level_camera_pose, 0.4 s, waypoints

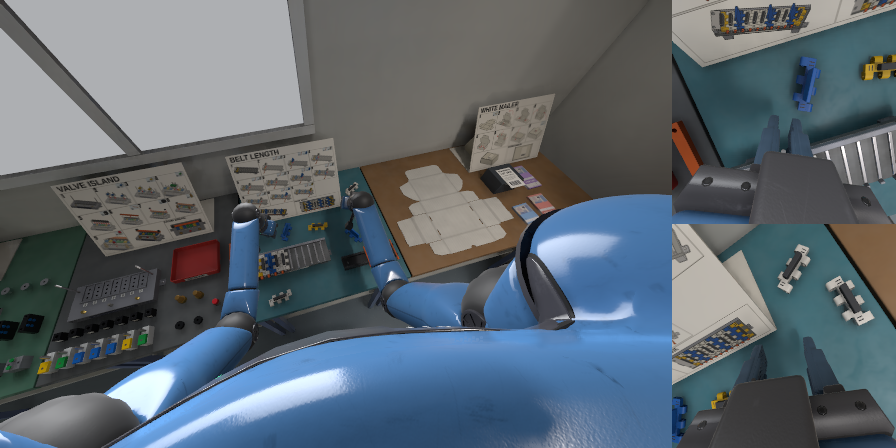R 55 772 577, -14 81 57, 98 17 0, 47. L -255 769 432, 5 97 25, 98 0 -20, 15. Base. Camera 848, 0 85 53, 100 0 0
R514693394486581557598517500047 L436692358505597525598500480015 B500500500

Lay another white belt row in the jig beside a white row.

R519694421492571570598517494047
